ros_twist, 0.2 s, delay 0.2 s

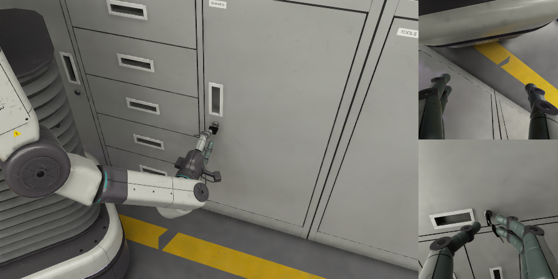R 537 -136 457, 72 70 0, -8 8 -99, 25, tips 0 -22 145, 12 20 146, -12 22 147. L 7 330 258, 0 0 -100, -98 21 0, 126, tips 0 75 146, 12 -74 147, -12 -74 147. Camera 207 -847 1223, 30 65 -70, 90 -43 0

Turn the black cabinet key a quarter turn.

right_twist: {linear: {x: -0.109, y: -0.106, z: -0.003}, angular: {x: 0.00, y: 0.00, z: 0.00}}
right_gripper: {position: 0.064}
right_thumb: {thumb_x: 0.000, thumb_y: 0.000, thumb_z: 0.000}
right_index: {index_x: 0.000, index_y: 0.000, index_z: 0.000}
right_middle: {middle_x: 0.000, middle_y: 0.000, middle_z: 0.000}
left_twist: {linear: {x: 0.000, y: 0.000, z: 0.000}, angular: {x: 0.00, y: 0.00, z: 0.00}}
left_gripper: {position: 0.126}
left_thumb: {thumb_x: 0.000, thumb_y: 0.000, thumb_z: 0.000}
left_index: {index_x: 0.000, index_y: 0.000, index_z: 0.000}
left_middle: {middle_x: 0.000, middle_y: 0.000, middle_z: 0.000}
